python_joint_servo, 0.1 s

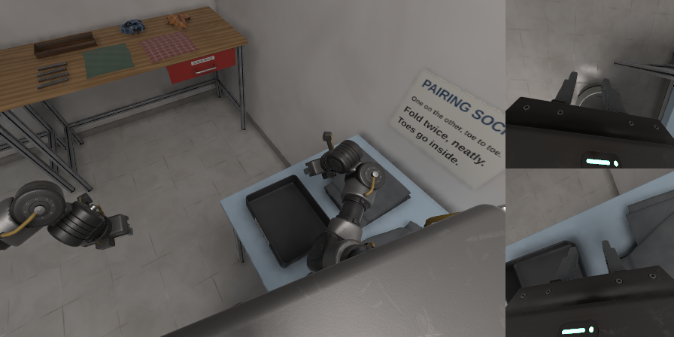R joints 16 -5 48 99 -70 -84 22, 509 -400 909, 47 0 -88, 0 -100 0, 44. L joints 50 39 -68 105 -82 -43 144, 485 259 923, 26 0 -97, 0 -100 0, 44. Torso joints 906. Base. Head -20 54. Camera 120 -25 1592, 55 -20 -81, -34 -94 0
right.servo_j([0.275, -0.080, 0.846, 1.735, -1.222, -1.457, 0.376])
right.gripper.move(0.044)
left.servo_j([0.870, 0.678, -1.194, 1.825, -1.439, -0.757, 2.517])
left.gripper.move(0.044)
torso.move(0.906)
base.move(0.000, 0.000, 0.000)
head.move(-0.349, 0.941)

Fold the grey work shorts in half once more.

right.servo_j([0.276, -0.079, 0.849, 1.733, -1.223, -1.457, 0.375])
left.servo_j([0.871, 0.677, -1.194, 1.825, -1.440, -0.757, 2.517])
base.move(-0.001, 0.000, -0.083)
